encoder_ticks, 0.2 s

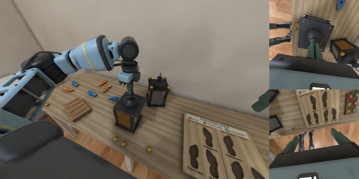R joints -3 141 39 105 134 -81 40, 438 -268 405, 0 0 -100, 0 -100 0, 110. L joints 117 40 -82 103 96 -101 -29, 486 189 284, -1 0 -100, 100 -3 -1, 4. Torso joints 442. Base. Head 23 40. Camera 172 33 592, 70 30 -65, 39 -92 0
2015,3648,2493,3242,3570,1124,2504,110,3382,2507,1120,3216,3145,902,1723,4,442,0,0,2048,2309,2507

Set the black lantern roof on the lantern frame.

2015,3647,2492,3243,3569,1124,2503,110,3370,2540,1123,3230,3136,909,1708,0,442,0,0,2048,2309,2507
